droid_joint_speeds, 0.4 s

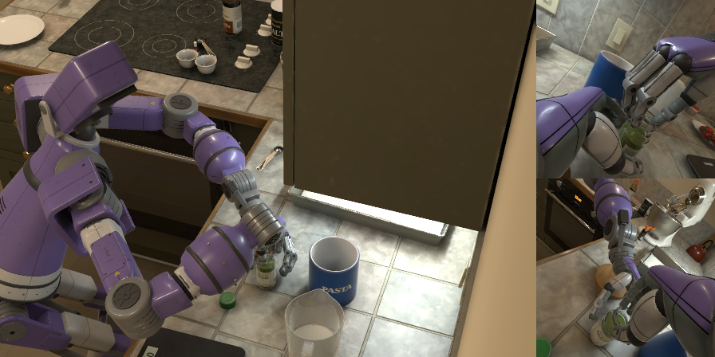R joints 140 96 -92 106 119 -80 -44, 398 -388 103, 0 0 -100, 56 83 0, 26, tips 15 26 124, 21 68 125, 4 67 125, -13 62 121. L joints 112 -11 -96 74 -97 13 -108, 403 -385 53, -53 -73 -43, -81 59 0, 59, tips 15 -10 125, 21 -83 126, 4 -84 125, -13 -84 122. Torso joints 363. Camera -63 -1474 1370, 30 69 -66, 91 -41 -2

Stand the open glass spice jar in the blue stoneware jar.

[0.26, -0.12, 0.34, -0.04, -0.20, -0.23, 0.51, 0.88, -0.001, 0.009, -0.003, -0.001, -0.006, 0.000, -0.001, -0.002, -0.001, 0.000, 0.000, 0.000, 0.02, 0.44, 0.25, 0.35, 0.32, 0.24, -0.38, 0.16, 0.000, 0.018, 0.000, 0.000, -0.018, 0.000, 0.000, -0.018, 0.000, 0.000, -0.018, 0.000, 0.002]
